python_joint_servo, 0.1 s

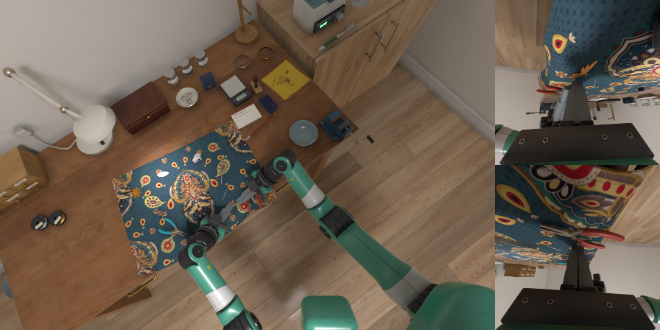R joints 9 57 55 -133 98 113, 554 -114 766, 24 69 -68, -95 33 0, 0. L joints -11 65 37 -138 79 118, 567 -70 766, 21 -70 -68, 96 28 0, 0. Torso joints 95. Base. Camera 353 -63 1697, 28 -17 -95, -74 -66 -10
right.servo_j([0.166, 0.990, 0.968, -2.322, 1.715, 1.964])
right.gripper.move(0.000)
left.servo_j([-0.189, 1.138, 0.642, -2.416, 1.382, 2.055])
left.gripper.move(0.000)
torso.move(0.095)
base.move(0.000, 0.000, 0.000)

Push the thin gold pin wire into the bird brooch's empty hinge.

right.servo_j([0.165, 0.988, 0.970, -2.327, 1.717, 1.965])
right.gripper.move(0.002)
left.servo_j([-0.187, 1.128, 0.678, -2.418, 1.403, 2.070])
left.gripper.move(0.015)
